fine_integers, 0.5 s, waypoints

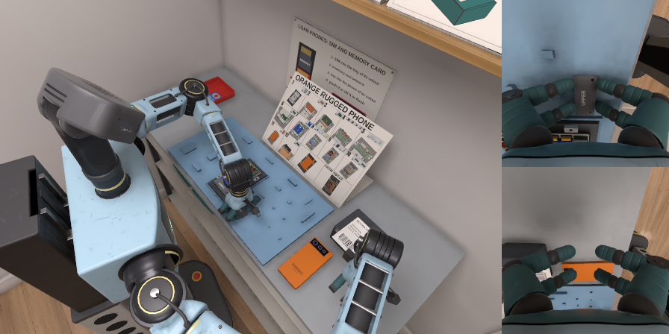R 486 -326 112, 0 0 -100, -98 -20 0, 22, tips 19 -19 109, 19 19 109, -19 19 109, -19 -20 109. L 345 48 7, 0 0 -100, -98 -21 -1, 26, tips 19 21 109, 19 -21 109, -19 -21 109, -19 22 109. Base. Camera 144 -436 900, 28 56 -78, 90 -44 1
48629,-32622,11206,-24363,19805,54,2227,1859,-1904,10941,1857,1943,10898,-1857,1930,10860,-1857,-1961,10905,34536,4788,658,-24428,19660,-24,2564,1857,2078,10940,1857,-2106,10901,-1857,-2071,10930,-1857,2151,10925,0,0,0

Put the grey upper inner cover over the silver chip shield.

48635,-32620,11204,-24361,19805,61,2218,1859,-1975,10917,1857,1950,10888,-1857,2010,10908,-1857,-1983,10956,34568,4790,849,-24424,19665,-32,262,1857,1160,10595,1857,-1030,10504,-1857,-958,10513,-1857,1032,10493,-6,20,2
